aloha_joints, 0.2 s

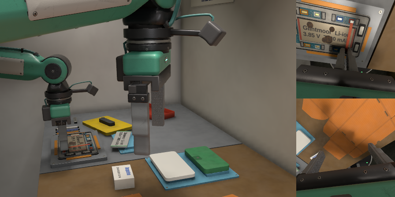R joints 41 10 -63 87 40 -98 60, 530 11 194, 0 0 -100, 0 -100 0, 110. L joints -32 -9 15 114 1 -81 10, 225 302 34, 1 0 -100, 47 -88 1, 6. Torso joints 823. Base. Camera 622 -423 353, -21 95 -24, 98 21 -3
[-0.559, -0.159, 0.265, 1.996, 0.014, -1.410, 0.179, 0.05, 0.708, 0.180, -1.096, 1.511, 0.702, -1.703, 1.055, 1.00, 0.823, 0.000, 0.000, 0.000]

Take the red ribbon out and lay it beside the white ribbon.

[-0.565, -0.157, 0.268, 2.027, 0.019, -1.436, 0.178, 0.04, 0.708, 0.180, -1.096, 1.510, 0.702, -1.703, 1.055, 1.00, 0.823, 0.000, 0.000, 0.000]
